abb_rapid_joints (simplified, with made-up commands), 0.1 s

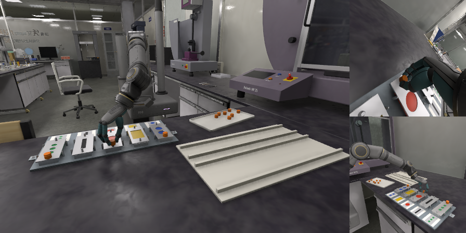R joints 14 43 2 77 128 -47 -90, 593 -215 843, 3 -7 -100, 34 -94 8, 12, tips 13 27 104, 18 52 106, 4 51 105. Torso joints 460. Base. Camera 1146 -219 1112, -87 34 -35, 37 93 -1
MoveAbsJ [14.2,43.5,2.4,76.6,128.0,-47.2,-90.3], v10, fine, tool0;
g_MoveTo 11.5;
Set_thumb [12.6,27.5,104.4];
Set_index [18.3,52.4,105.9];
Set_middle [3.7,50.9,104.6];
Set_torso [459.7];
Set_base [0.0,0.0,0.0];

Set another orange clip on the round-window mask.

MoveAbsJ [14.1,43.7,2.3,76.8,127.8,-46.9,-89.8], v30, fine, tool0;
g_MoveTo 0.0;
Set_thumb [15.6,32.3,102.4];
Set_index [17.2,46.2,103.6];
Set_middle [3.7,51.0,104.7];
Set_base [0.0,-0.1,0.0];
